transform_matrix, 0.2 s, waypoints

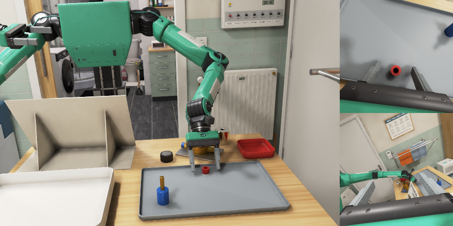R 559 -124 472, 13 99 -7, 96 -14 -23, 110. L 740 398 25, 57 1 -82, 1 -100 0, 74. Base. Camera 1676 222 551, -94 6 -32, 8 100 -4
right matrix: 0.234 0.964 0.128 0.559 0.040 -0.141 0.989 -0.124 0.972 -0.226 -0.071 0.472; gripper: 0.110
left matrix: 0.823 0.013 0.569 0.740 0.010 -1.000 0.008 0.398 0.569 0.000 -0.823 0.025; gripper: 0.074
base: 0.000 0.000 0.000

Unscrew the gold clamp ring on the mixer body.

right matrix: 0.232 0.964 0.128 0.559 0.039 -0.141 0.989 -0.124 0.972 -0.225 -0.070 0.472
left matrix: 0.822 0.013 0.570 0.740 0.011 -1.000 0.008 0.398 0.570 0.000 -0.822 0.028
